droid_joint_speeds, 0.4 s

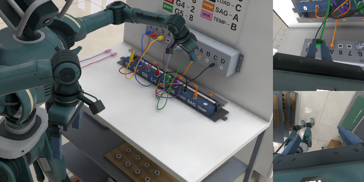R joints 7 123 20 109 -49 102 -153, 312 -366 412, 0 0 -100, 0 -100 0, 110. L joints 88 69 -78 94 59 -85 64, 547 475 248, 43 35 -83, -64 77 -1, 15. Torso joints 484. Base. Camera 611 -1077 1090, -16 81 -56, 97 25 8

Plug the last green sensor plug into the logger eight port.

[0.00, 0.00, 0.00, 0.00, 0.00, 0.00, 0.00, 0.00, 0.03, 0.18, 0.11, -0.24, -0.08, -0.23, 0.14, 1.00, 0.000, 0.000, 0.000, 0.000]
